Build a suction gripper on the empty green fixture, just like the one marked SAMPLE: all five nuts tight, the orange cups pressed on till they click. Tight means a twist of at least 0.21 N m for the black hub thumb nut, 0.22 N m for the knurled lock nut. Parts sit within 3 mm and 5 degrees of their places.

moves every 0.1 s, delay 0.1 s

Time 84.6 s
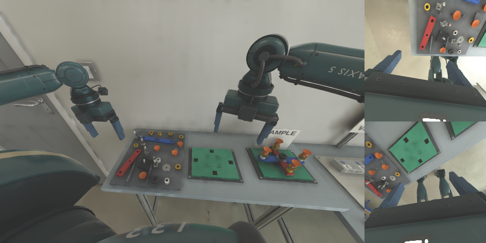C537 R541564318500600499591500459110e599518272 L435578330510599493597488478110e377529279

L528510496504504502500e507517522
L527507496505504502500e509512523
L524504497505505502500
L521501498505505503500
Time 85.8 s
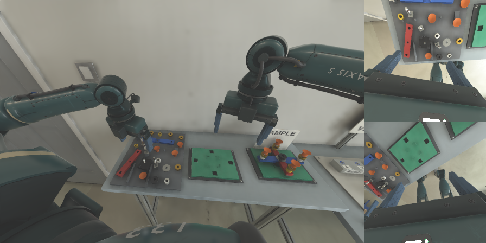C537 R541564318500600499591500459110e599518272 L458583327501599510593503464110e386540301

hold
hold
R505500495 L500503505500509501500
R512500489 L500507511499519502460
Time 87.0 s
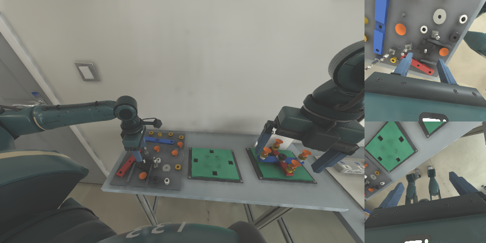C537 R568564295500600500591500459110e623522246 L458604332500600501488501401060e388543304

R532500471 L500517500499518500500
R532500471 L499513499500508500500
R532500471e512507457 L499507500500503500500
R532500471e509506456
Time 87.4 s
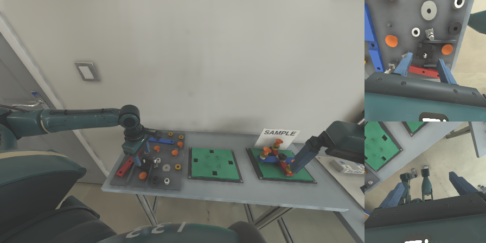C537 R582564282499600500591500459110e630526227 L457610332500600500471500404060e389544304

R531500472
R529500474
R522500481
R513500489
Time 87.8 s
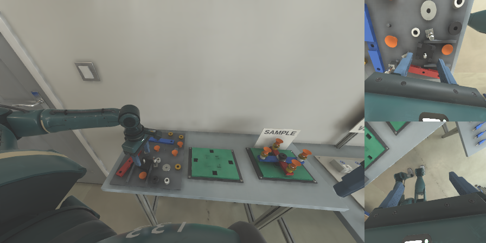C537 R594564272499600500591501459110e633530211 L457610332500600500471500404060e389544304

R505500495
hold
R500500500
hold
L500502500
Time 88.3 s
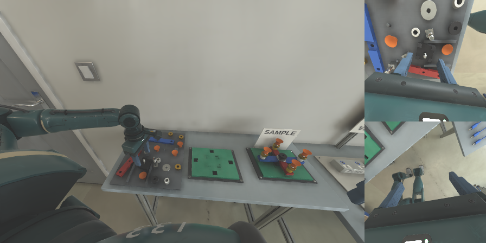C537 R596564270499600499591500459110e633530209 L457610332500600500471500404060e389544304

L501510500
L501519500
L500523500
L499521500
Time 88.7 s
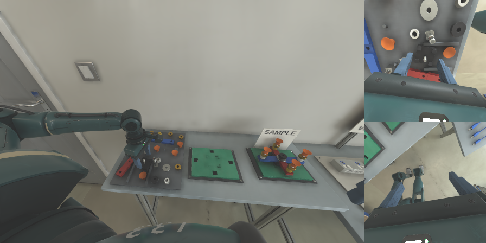C537 R596564270500600499591500459110e633530209 L458617332500600499471499404060e389546305

L500515500
L501510500
L500505500
hold
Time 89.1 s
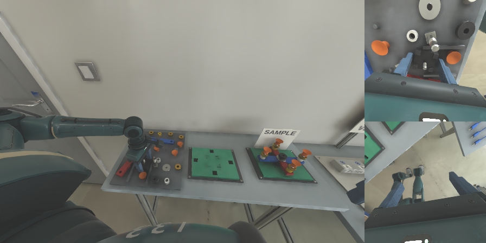C537 R596564270500600499591500459110e633530209 L458622332500600499471499404060e390547306

hold
L500500500500500500460
L500500500500500500460
L500500500500500500460
L500500500500500500460
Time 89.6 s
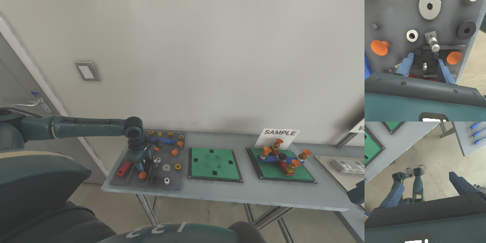C537 R596564270500600499591500459110e633530209 L458622332500600500471499404050e390547306

L500500500500500500490
L500500500500500500490
L500500500500500500490
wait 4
L500489500
L500477500
L500465500
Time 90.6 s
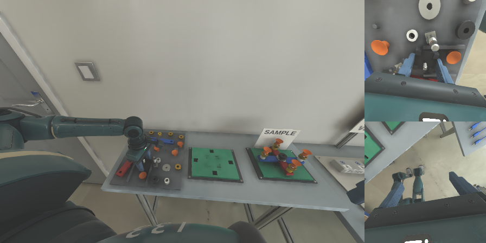C537 R596564270500600499591500459110e633530209 L458620332500600500471500404049e390547305

L503458500
L515461501500499500500e508492511
L530468501500498500500e519494524
L543480502500497500500
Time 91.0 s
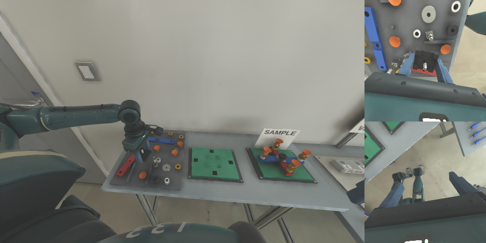C537 R596564270500600499591500459110e633530209 L462602332500600500472500404049e393543309

L551490503500496500500
L553496503500496500500
L554498503500496500500
L553500503500495500500
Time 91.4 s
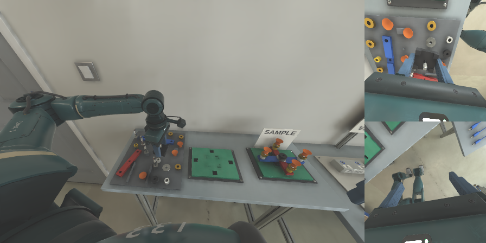C537 R596564270500600499591500459110e633530209 L481598333500600500477500403049e407544322

L554500503501495499500e550501522
L553500502501495499500e549500517
L553501502500495499500e551500514
Re500504500 L553505503500495499500
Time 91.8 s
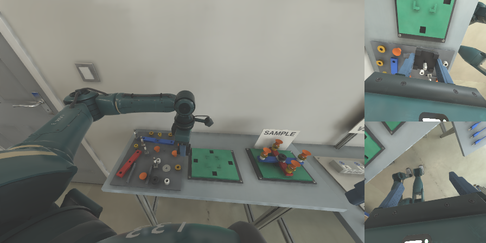C537 R596565270500600499591500459110e633530209 L505599335500600500484500401049e430546333

L551510503500496500500
R500499500 L547518503501496500500
L541528502501497499500
L529532502500498499500
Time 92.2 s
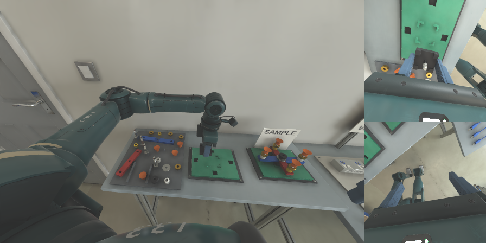C537 R596563270500600499591500459110e633530209 L527602336499600500491500400049e452546336

L516531501500498499500
L507523501
L502515501
L500507500
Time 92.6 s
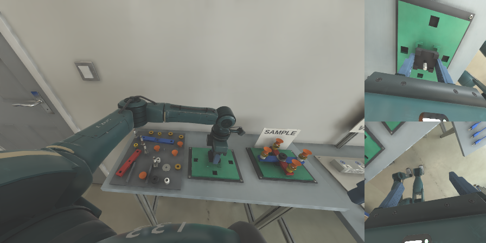C537 R596563270500600499591500459110e633530209 L536614337500600500494500400049e461553334

hold
hold
hold
L499504500
L499508499
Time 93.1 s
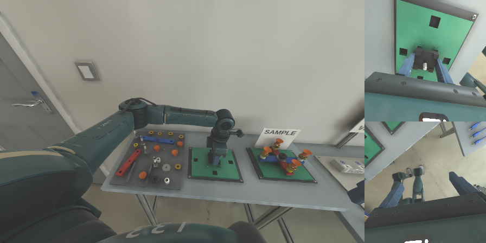C537 R596563270500600499591500459110e633530209 L536616337500600500494500400049e461554334

L500508499
L500504500
L500503500
hold
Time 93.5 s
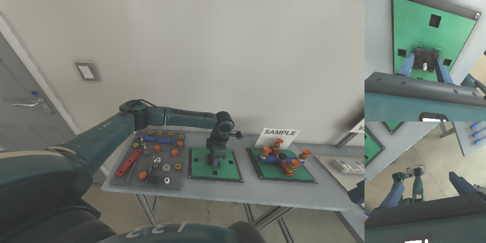C537 R596563270500600499591500459110e633530209 L536618337500600500494500400049e461555334

hold
L500502500
L500501500
L501501499
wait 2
L500501500
L499501500
